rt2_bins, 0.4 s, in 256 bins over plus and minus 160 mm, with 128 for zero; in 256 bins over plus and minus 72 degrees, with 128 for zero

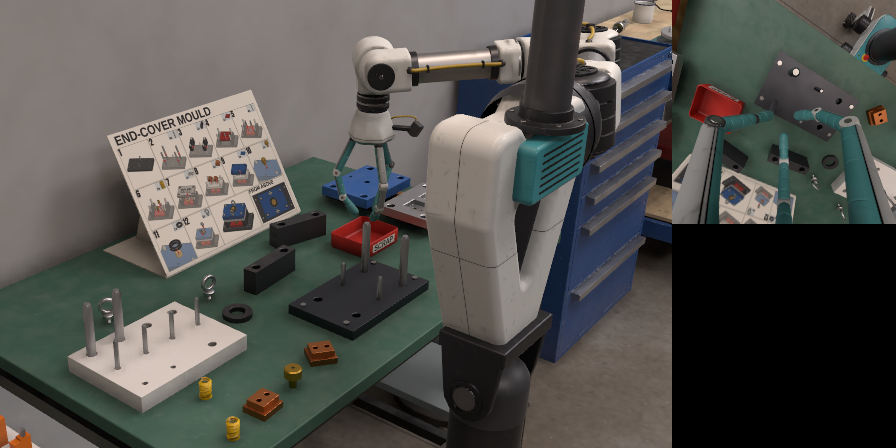R 486 -411 1014, 0 0 -100, 1 100 0, 35, tips 0 -24 199, 21 12 199, -21 12 199. Base. Camera -440 925 1735, 54 -73 -42, -79 -61 3

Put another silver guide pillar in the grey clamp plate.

0 154 198 128 128 128 128 203 128 128 128 128 128 128 128 128 128 128 128 128
